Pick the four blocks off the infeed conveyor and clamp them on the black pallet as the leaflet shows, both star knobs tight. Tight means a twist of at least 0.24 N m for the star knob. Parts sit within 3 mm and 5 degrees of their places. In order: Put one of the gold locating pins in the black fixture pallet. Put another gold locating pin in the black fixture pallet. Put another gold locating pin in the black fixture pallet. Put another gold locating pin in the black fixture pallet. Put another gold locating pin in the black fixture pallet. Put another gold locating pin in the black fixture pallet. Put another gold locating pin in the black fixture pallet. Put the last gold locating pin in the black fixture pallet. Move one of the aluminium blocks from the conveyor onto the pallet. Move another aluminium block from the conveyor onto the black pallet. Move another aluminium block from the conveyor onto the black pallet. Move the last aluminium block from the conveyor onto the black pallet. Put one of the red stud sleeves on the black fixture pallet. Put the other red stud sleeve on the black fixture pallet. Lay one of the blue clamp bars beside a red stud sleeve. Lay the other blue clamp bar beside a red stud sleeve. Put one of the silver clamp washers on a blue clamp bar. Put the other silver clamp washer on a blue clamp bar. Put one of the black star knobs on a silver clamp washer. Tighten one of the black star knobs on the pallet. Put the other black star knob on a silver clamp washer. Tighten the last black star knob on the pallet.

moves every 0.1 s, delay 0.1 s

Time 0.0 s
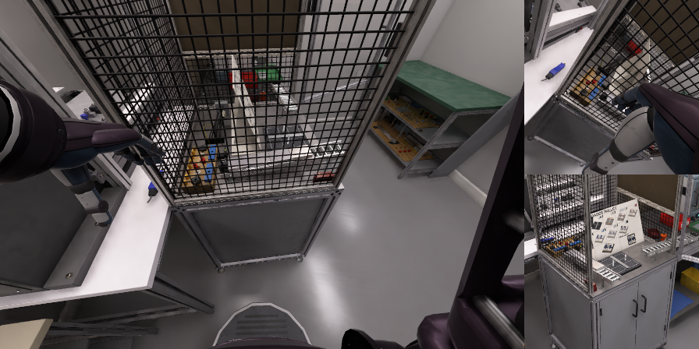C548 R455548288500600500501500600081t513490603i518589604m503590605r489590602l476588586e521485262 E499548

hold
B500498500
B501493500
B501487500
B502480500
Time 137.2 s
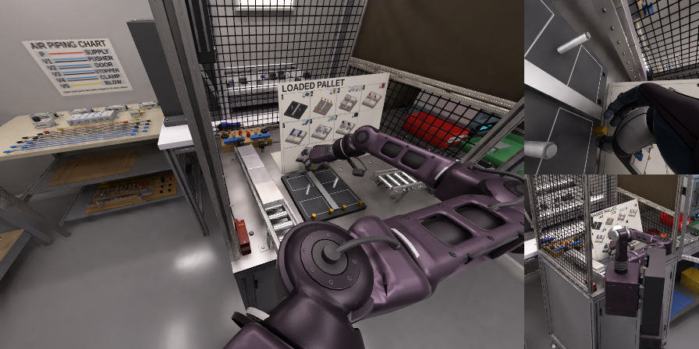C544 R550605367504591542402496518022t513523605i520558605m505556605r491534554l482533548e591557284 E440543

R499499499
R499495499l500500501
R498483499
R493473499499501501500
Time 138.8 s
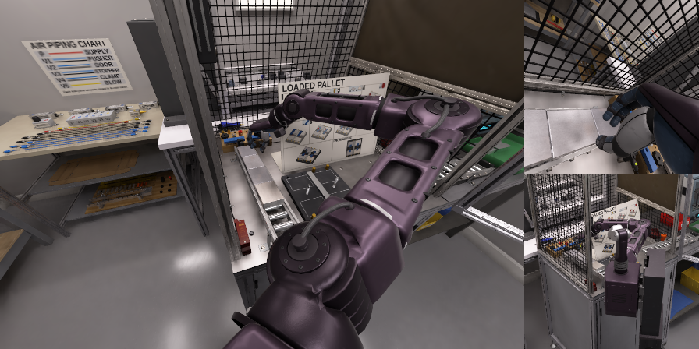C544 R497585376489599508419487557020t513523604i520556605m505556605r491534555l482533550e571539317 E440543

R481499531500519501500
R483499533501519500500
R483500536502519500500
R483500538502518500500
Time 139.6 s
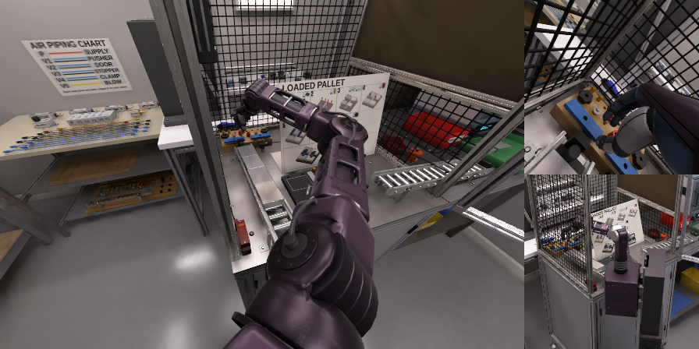C544 R482587410493599513458485590020t513523604i520556605m505556605r491534555l482533550e542562338 E440543

R474512539505499501500
R474514534507494502500
R478513526507492502500
R486509517505493501500
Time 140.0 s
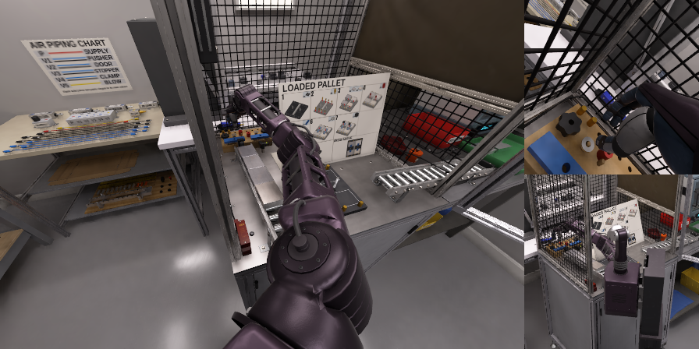C544 R472592424489598518455479587020t513523604i520556605m505556605r491534555l482533550e526568341 E440543

R494503508504496500500
hold
R501498499
hold
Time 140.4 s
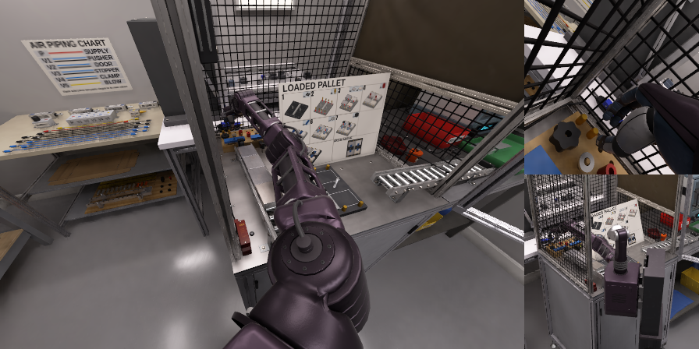C544 R469594428488597521450476583020t513523604i520556605m505556605r491534555l482533550e518569342 E440543

hold
hold
R501498498
R502498497
hold
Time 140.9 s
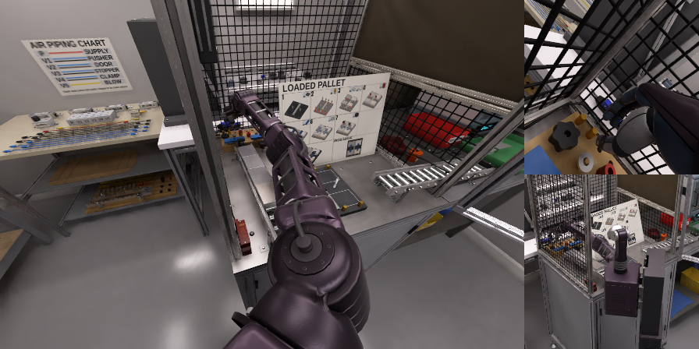C544 R470594428488597521450475583020t513523604i520556605m505556605r491534555l482533550e519569342 E440543

hold
hold
R496505501
R494510503
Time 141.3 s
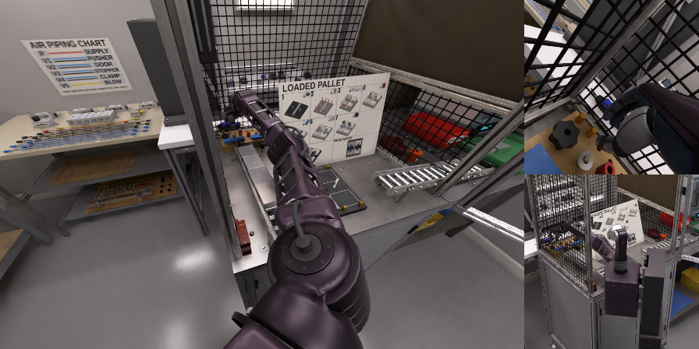C544 R470594428488597521450475583020t513523604i520556605m505556605r491534555l482533550e519569342 E440543

R495511502
R497510500500500500500
R499509499
R500508498
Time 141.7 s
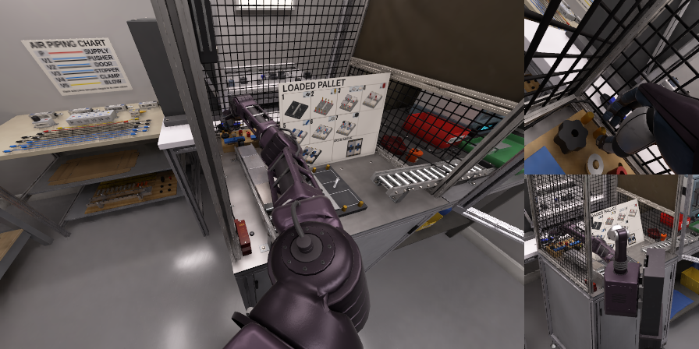C544 R468599429488597521450476583020t513523604i520556605m505556605r491534555l482533550e515570342 E440543

R500505498
hold
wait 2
Rt500504500i500496500m500496500
hold
